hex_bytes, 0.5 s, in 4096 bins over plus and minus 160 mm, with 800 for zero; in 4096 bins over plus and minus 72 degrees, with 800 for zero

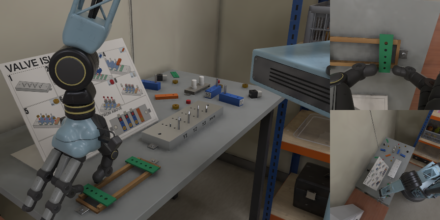R -174 435 594, -1 100 0, -60 -1 -80, 31, tips 0 -29 158, 30 125 156, 0 26 160, -30 125 156. Base. Camera 460, 0 39 92, 100 1 0

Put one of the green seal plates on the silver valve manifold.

8057FF87C800800800CBF800800800800800800800800800800800800800800800
